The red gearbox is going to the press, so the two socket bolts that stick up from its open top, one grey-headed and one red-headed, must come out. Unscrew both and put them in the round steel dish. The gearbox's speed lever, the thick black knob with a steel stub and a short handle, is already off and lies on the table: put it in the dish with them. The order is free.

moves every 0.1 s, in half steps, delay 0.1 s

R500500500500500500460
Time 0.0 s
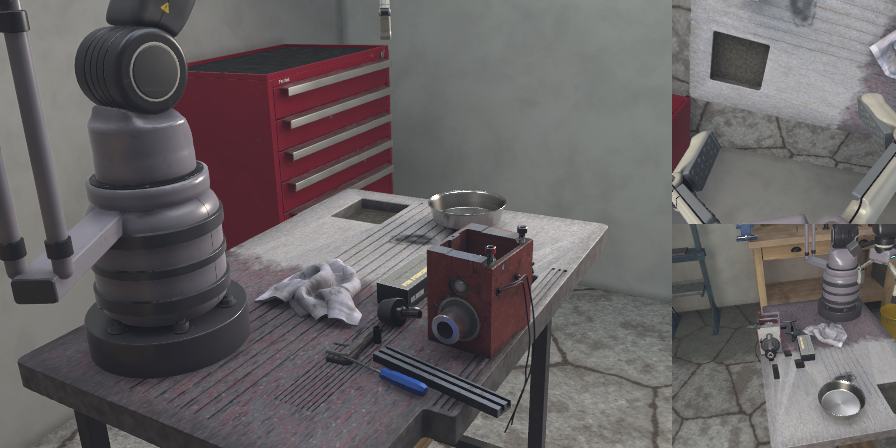C520 R519530544501600500494500400092

R504502488500500500460
R511508470500502500460
R517514446500504500460
R526516427500506500460
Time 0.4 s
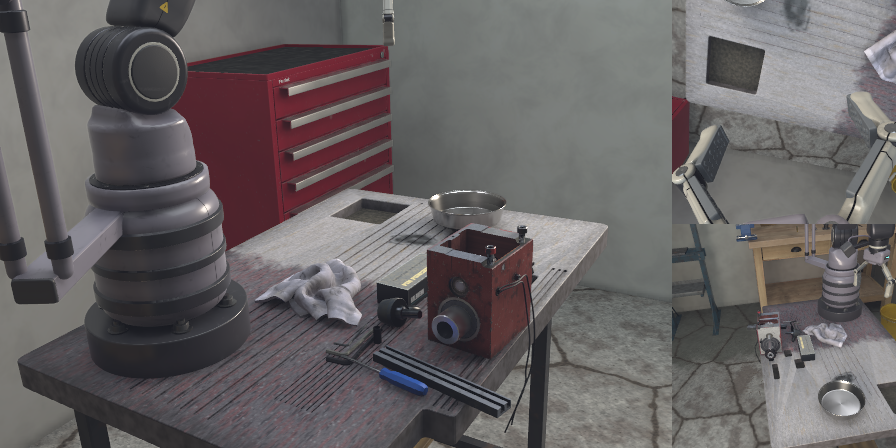C520 R520531539501600500494500400078

R530520413500508500460
R532522407500508500460
R532522405500510500500
R532522403500512500500
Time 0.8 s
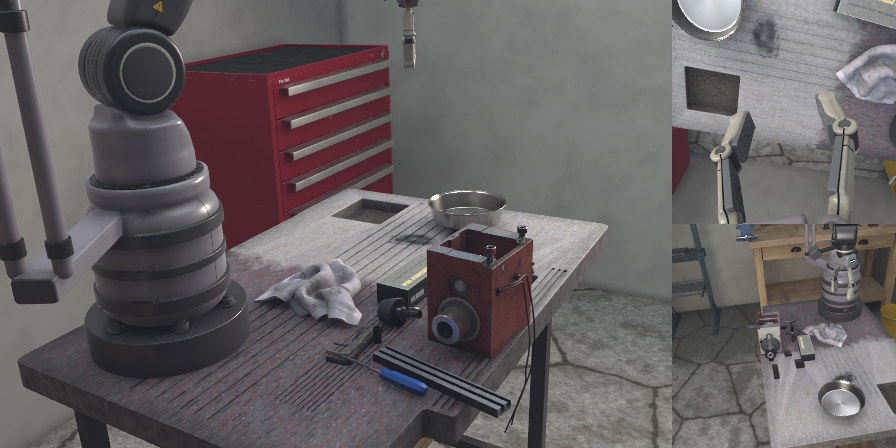C520 R527535519500600500488500401041

R532522403500512500500
R532522405500512500500
R534522405498512500500
R534522405498512500500
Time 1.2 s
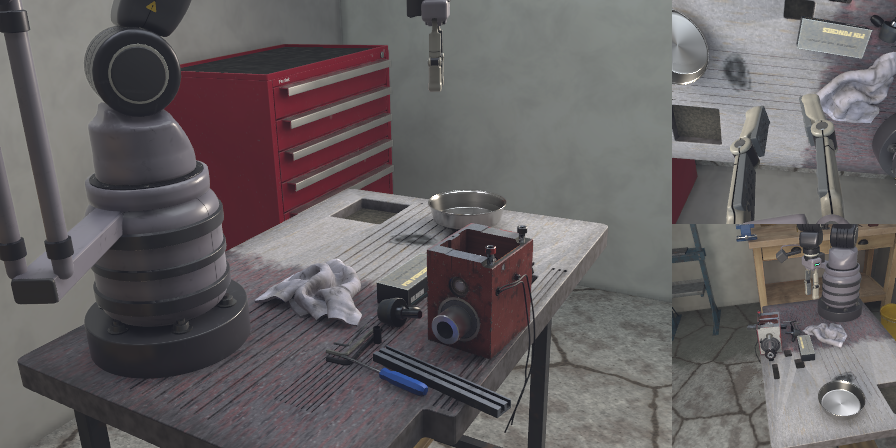C520 R534540497500600501478501402024

R532522405500512500500
R532522405500512500500
R532522405498512500500
R534522405498512500500
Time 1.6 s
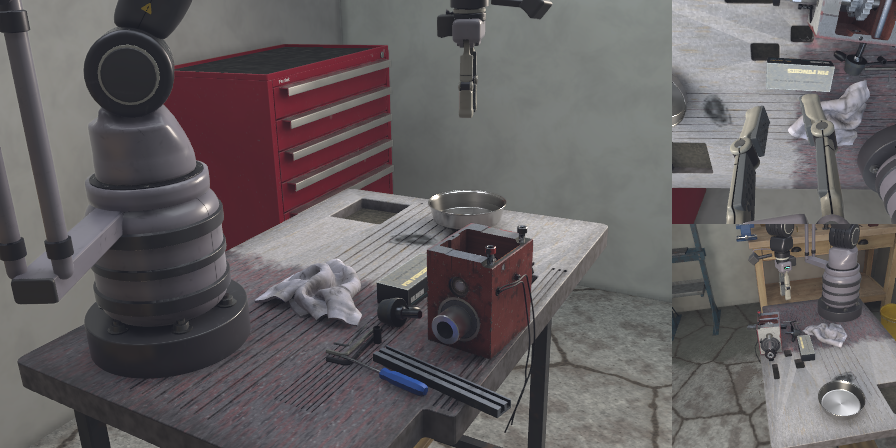C520 R541545476500600500469500405024

R534522407500512500500
R530522411500510500500
R526518425500508500500
R519512442500506498500
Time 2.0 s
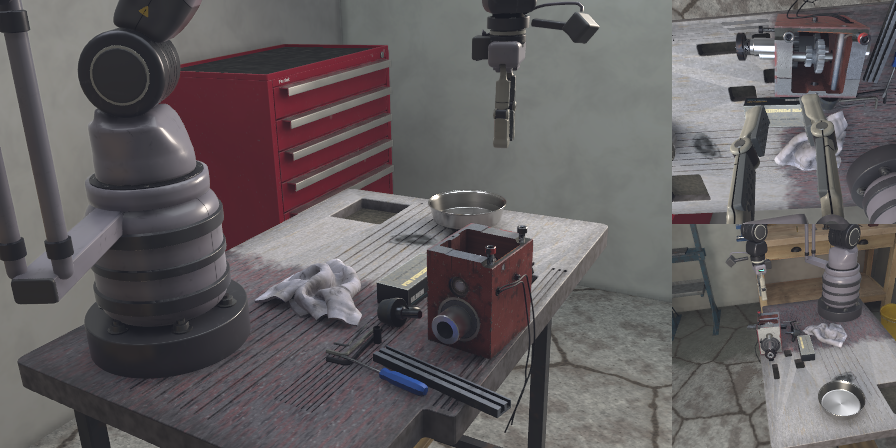C520 R548550455500600500461500408024

R513508466
R504502486498502500500
R500500498
hold
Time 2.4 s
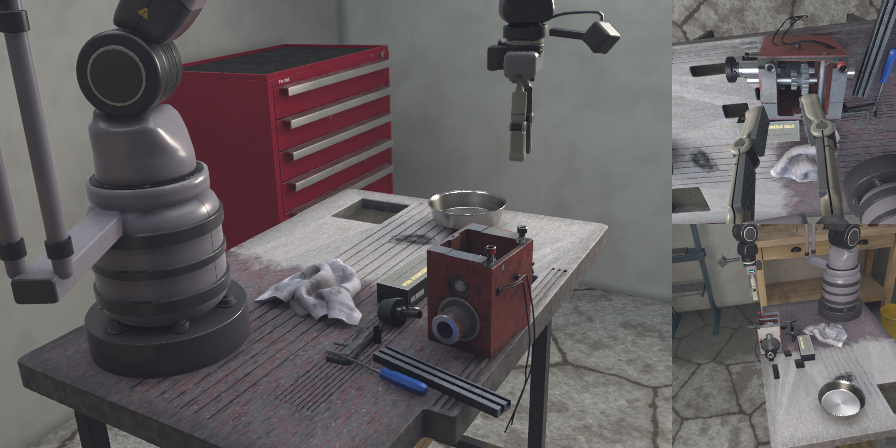C520 R550551449500600500459500409024

hold
hold
R502506502500518500500
R502512504500540500500
R502516506500562500500
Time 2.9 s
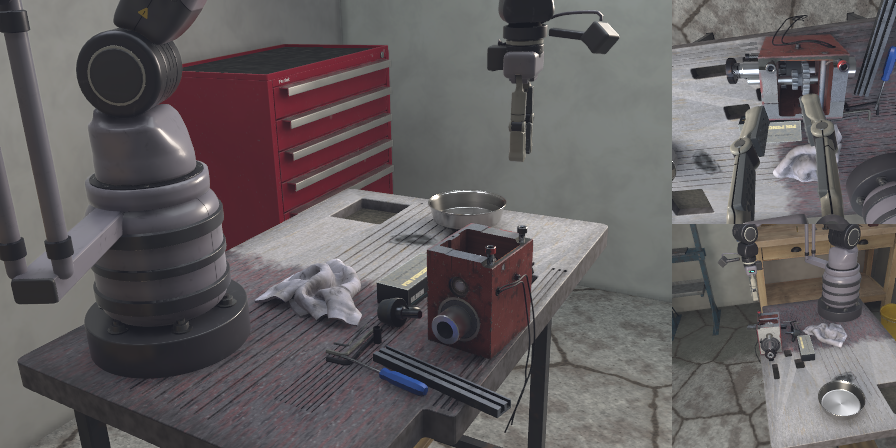C520 R551552449500600500454500411024

R502522506500580500500
R504524506500592500500
R504526508500596502500
R504526508500596500500
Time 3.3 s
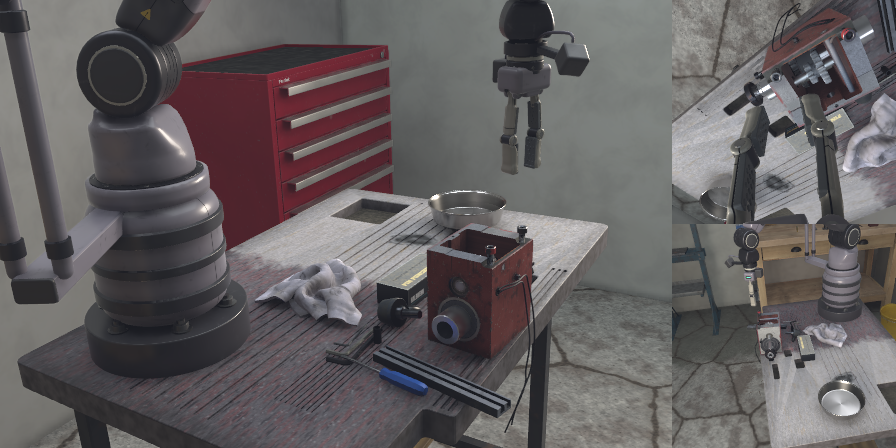C520 R551557451500600500413500451024

R504526506500598500500
R502524506500598500500
R502522506500598500500
R502520502500598500500
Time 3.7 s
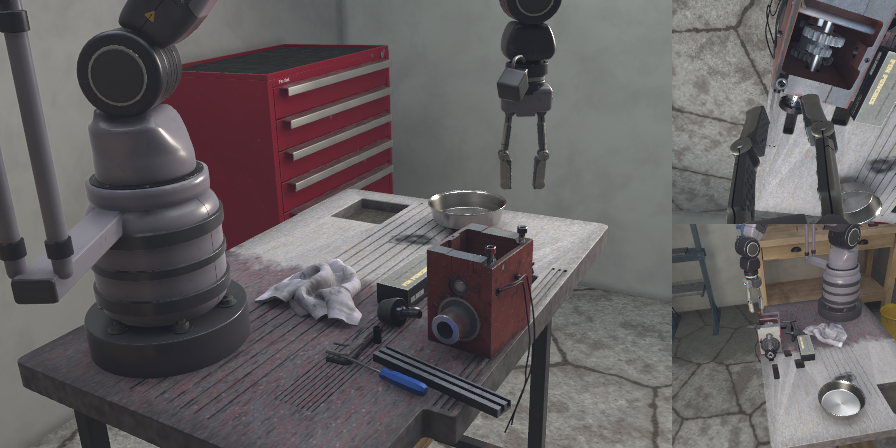C520 R552562452500600500403500523024

R502516502500598500500
R500514500500596502500
R498512500500590502500
R500510500498572500500
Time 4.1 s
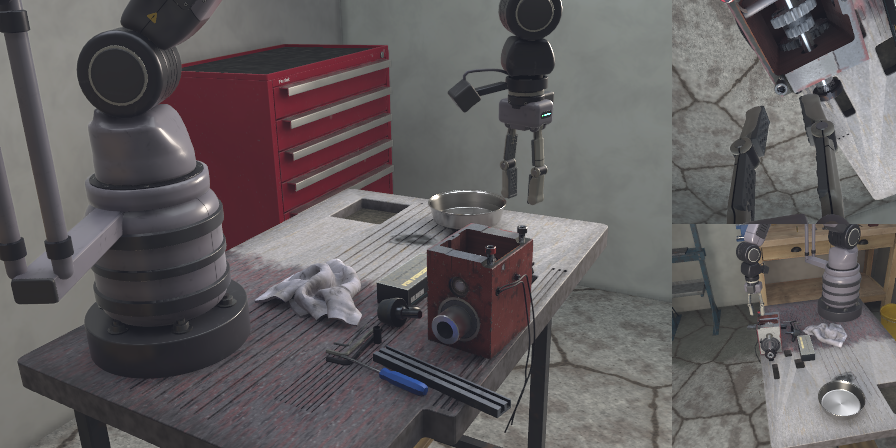C520 R552566453500600500444499583024

R500506500498550500500
R500504500500526500500
hold
R500500500500502500500
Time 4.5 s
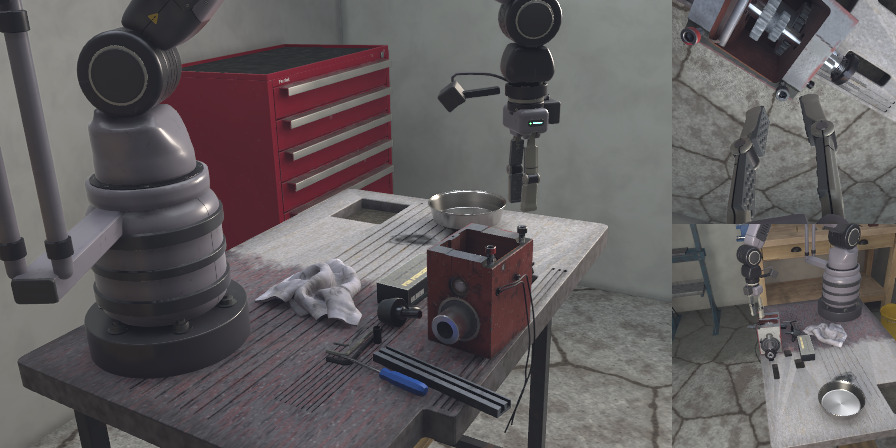C520 R552568453500600500481500598024

hold
hold
R502508500
R502518498
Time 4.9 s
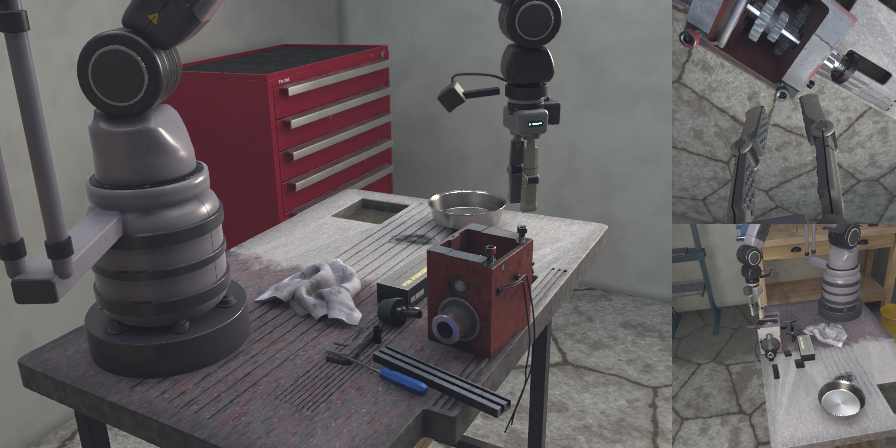C520 R552568453500600500482500598024

R502526498
R502530498
R502526498
R502520500500500500475
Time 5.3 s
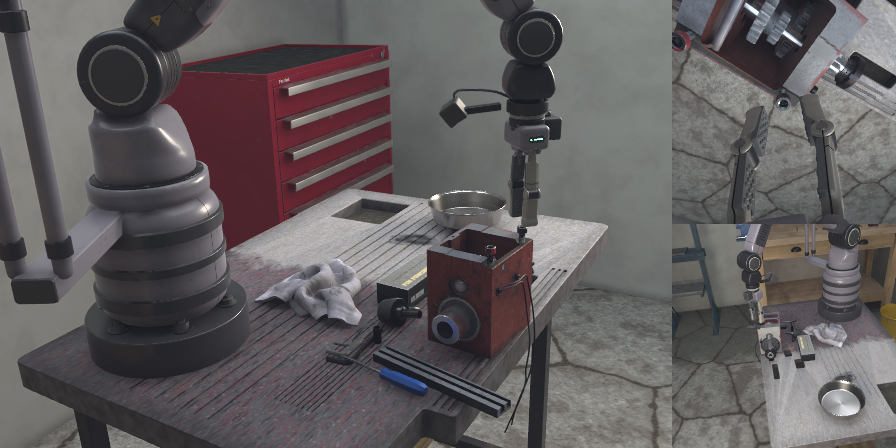C520 R552573452500600500481500598024

hold
R500502500
hold
hold
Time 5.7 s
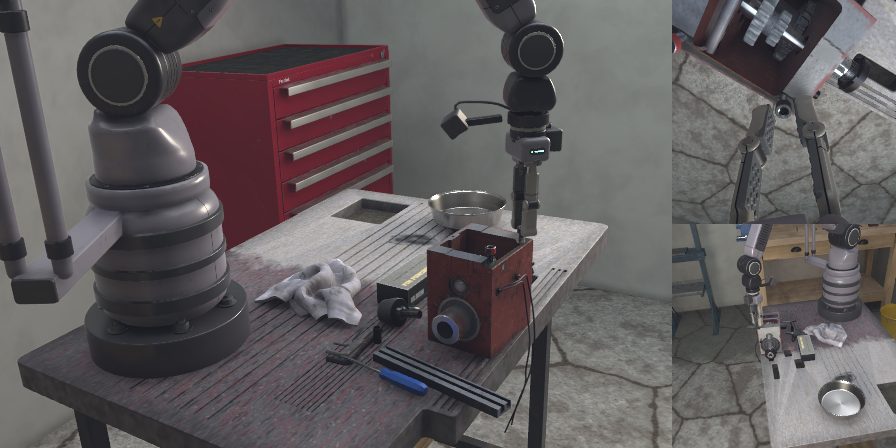C520 R553576452500600500481500598012

hold
R500500500500492500500
R500500500500450500500
R500500500500406500500
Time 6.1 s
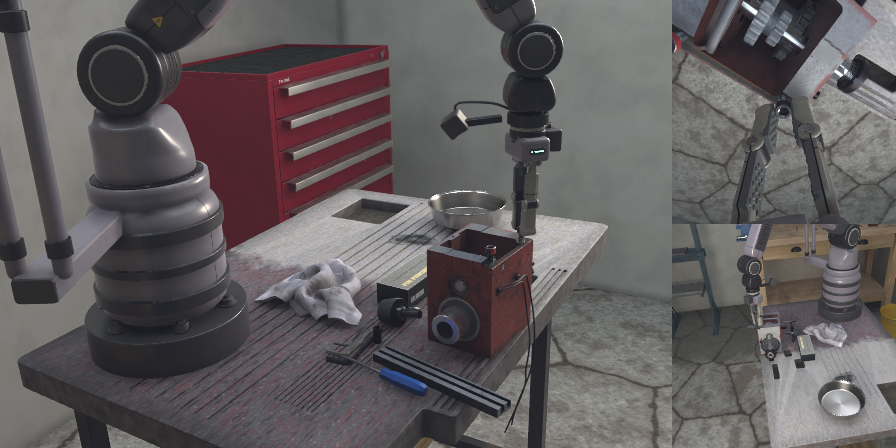C520 R553576452500600500479500598011

R500500498500388498500
R500500498500382498500
R500500498500382500500
R500500498500382500500
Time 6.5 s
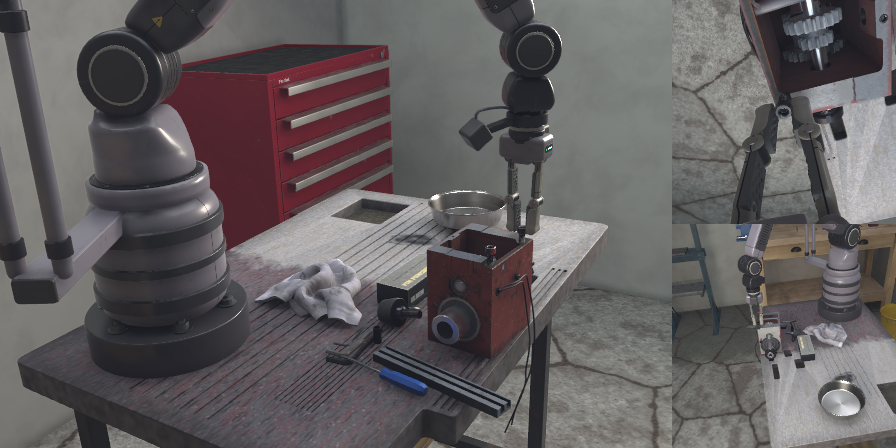C520 R552576453500600500415500553011

R502500496500382498500
R502500496500384498500
R502500496500384498500
R504500496500382498500
